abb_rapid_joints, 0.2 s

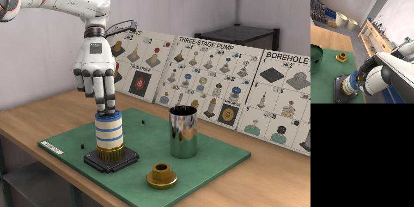R joints -23 33 74 -68 137 102, 566 134 189, -1 0 -100, -65 -76 1, 18, tips 21 47 176, 34 87 178, 8 85 178, -14 61 80, -31 59 72. Torso joints 484. Base. Camera -61 -712 594, 65 67 -36, 71 -71 -4
MoveAbsJ [-23.2,32.8,73.9,-67.6,136.7,102.2], vmax, fine, tool0;
g_MoveTo 17.5;
Set_thumb [20.9,47.3,176.4];
Set_index [33.8,87.2,178.0];
Set_middle [8.1,85.1,177.8];
Set_ring [-14.2,61.0,79.6];
Set_little [-31.2,59.3,72.2];
Set_torso [484.4];
Set_base [0.0,0.0,0.0];

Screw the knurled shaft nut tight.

MoveAbsJ [-25.2,29.2,79.2,-66.8,127.6,99.2], vmax, fine, tool0;
g_MoveTo 20.2;
Set_thumb [20.8,45.9,176.4];
Set_index [33.8,89.2,178.1];
Set_middle [8.2,86.3,177.8];
Set_ring [-14.4,61.4,79.3];
Set_little [-30.6,58.9,72.7];
Set_base [0.1,0.0,0.0];
